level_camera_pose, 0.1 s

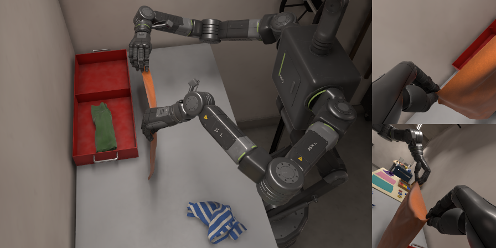R -151 924 991, -1 74 -67, -1 -67 -74, 0, tips 15 45 125, 22 51 126, 5 49 126, -13 47 122, -28 49 109. L -105 922 696, -22 97 2, 97 22 -11, 0, tips 12 -49 122, 22 -51 126, 4 -52 128, -13 -47 122, -27 -48 109. Base. Camera 1234, 0 79 62, 100 0 0
R462731498499574433499433426000t500500500i500500500m500500500r500500500l500500500 L474731424478597502597522489000t500500500i500500500m500500500r500500500l500500500 B500500500

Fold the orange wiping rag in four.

R466734498499574433499433426000t506541475i496474487m500487493 L478733425481598502598520490000t508467479i496525487m502517490r500499500l500499500
